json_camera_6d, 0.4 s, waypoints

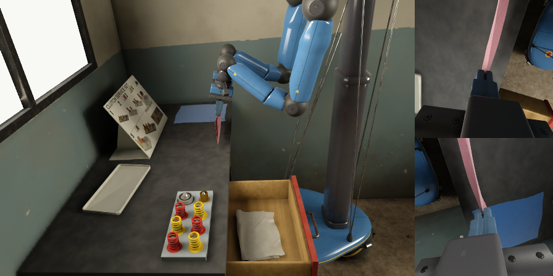R 60 -197 1572, -14 86 49, -99 -16 0, 2. L 47 -111 1420, -14 86 49, 99 16 -1, 2. Base. Camera 1545, -9 -87 -48
{"right": {"position": [0.060, -0.197, 1.572], "rotation": [-0.080, 0.482, -0.872, -0.987, -0.162, 0.001], "gripper": 0.002}, "left": {"position": [0.047, -0.111, 1.420], "rotation": [0.085, -0.484, 0.871, 0.987, 0.163, -0.006], "gripper": 0.002}, "base": [0.000, 0.000, 0.000]}

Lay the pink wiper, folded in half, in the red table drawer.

{"right": {"position": [0.083, -0.198, 1.570], "rotation": [-0.080, 0.482, -0.872, -0.986, -0.165, -0.001], "gripper": 0.000}, "left": {"position": [0.070, -0.112, 1.417], "rotation": [0.083, -0.485, 0.871, 0.985, 0.173, 0.002], "gripper": 0.000}, "base": [0.000, 0.000, 0.000]}
